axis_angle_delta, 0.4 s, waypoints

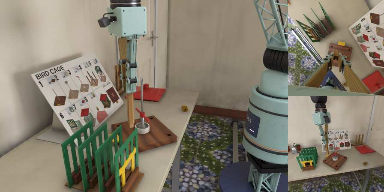R 777 323 237, 0 -1 -100, 41 -91 1, 17. Base. Camera 767 1031 475, -5 -93 -37, -100 6 -1

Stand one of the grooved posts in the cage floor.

position: -0.1 3.5 -3.4; rotation: 0.36 -0.03 -0.93 2.8; gripper: 0.0
base: 0.0 0.0 0.0
